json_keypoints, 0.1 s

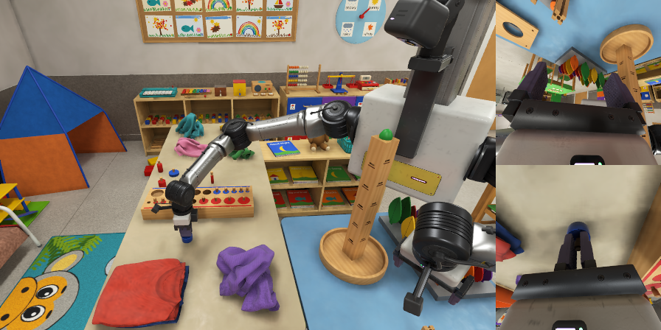R 513 -517 42, 0 0 -100, -70 -71 0, 11. L 381 162 287, -40 7 -91, -18 -98 0, 94. Base. Camera 885 141 754, -63 -59 -51, -69 73 0
{"right": {"points": [513.1, -517.1, 161.9, 523.6, -506.4, 41.8, 502.1, -528.1, 41.9]}, "left": {"points": [428.9, 153.5, 397.0, 371.1, 105.6, 287.4, 391.2, 217.8, 287.0]}, "base": [0.0, 0.0, 0.000]}

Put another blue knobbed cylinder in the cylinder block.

{"right": {"points": [512.9, -517.0, 167.9, 519.9, -510.1, 47.8, 505.8, -524.4, 47.9]}, "base": [0.1, 0.0, 0.000]}
